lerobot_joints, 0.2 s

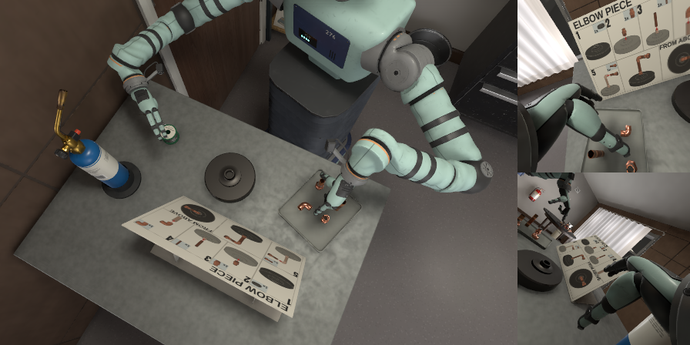R joints 45 46 -13 88 124 -72 -27, 575 -172 165, 22 53 -82, 33 75 57, 81, tips 13 -10 103, 18 89 104, 3 90 105. L joints 33 75 -4 133 107 -114 130, 430 280 182, 3 -41 -91, -84 -51 20, 61, tips 13 11 103, 13 -89 104, 5 -37 63. Torso joints 232. Base. Camera 689 314 979, -23 -22 -95, -68 74 -1
{"right_j1.pos": 45.5, "right_j2.pos": 46.3, "right_j3.pos": -12.5, "right_j4.pos": 88.1, "right_j5.pos": 123.8, "right_j6.pos": -71.6, "right_j7.pos": -26.9, "right_grip.pos": 100, "right_thumb_x.pos": 12.7, "right_thumb_y.pos": -10.4, "right_thumb_z.pos": 103.3, "right_index_x.pos": 17.8, "right_index_y.pos": 89.1, "right_index_z.pos": 104.2, "right_middle_x.pos": 3.4, "right_middle_y.pos": 89.7, "right_middle_z.pos": 105.2, "left_j1.pos": 33.2, "left_j2.pos": 75.0, "left_j3.pos": -3.8, "left_j4.pos": 133.1, "left_j5.pos": 106.5, "left_j6.pos": -114.3, "left_j7.pos": 129.6, "left_grip.pos": 75, "left_thumb_x.pos": 12.8, "left_thumb_y.pos": 10.5, "left_thumb_z.pos": 103.3, "left_index_x.pos": 13.2, "left_index_y.pos": -88.9, "left_index_z.pos": 103.9, "left_middle_x.pos": 5.4, "left_middle_y.pos": -36.7, "left_middle_z.pos": 62.8, "t1.pos": 232.2, "forward.pos": 0.0, "left.pos": 0.0, "turn_left.pos": 0.0}

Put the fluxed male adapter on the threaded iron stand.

{"right_j1.pos": 45.5, "right_j2.pos": 46.3, "right_j3.pos": -12.5, "right_j4.pos": 88.1, "right_j5.pos": 123.8, "right_j6.pos": -71.7, "right_j7.pos": -26.9, "right_grip.pos": 100, "right_thumb_x.pos": 12.6, "right_thumb_y.pos": -10.3, "right_thumb_z.pos": 103.3, "right_index_x.pos": 17.8, "right_index_y.pos": 89.0, "right_index_z.pos": 104.3, "right_middle_x.pos": 3.4, "right_middle_y.pos": 89.6, "right_middle_z.pos": 105.3, "left_j1.pos": 33.8, "left_j2.pos": 76.7, "left_j3.pos": -6.7, "left_j4.pos": 133.8, "left_j5.pos": 105.3, "left_j6.pos": -116.0, "left_j7.pos": 131.0, "left_grip.pos": 59, "left_thumb_x.pos": 12.8, "left_thumb_y.pos": -0.5, "left_thumb_z.pos": 104.2, "left_index_x.pos": 13.2, "left_index_y.pos": -78.9, "left_index_z.pos": 104.9, "left_middle_x.pos": 5.5, "left_middle_y.pos": -37.0, "left_middle_z.pos": 62.8, "t1.pos": 232.2, "forward.pos": 0.3, "left.pos": 0.1, "turn_left.pos": 0.0}
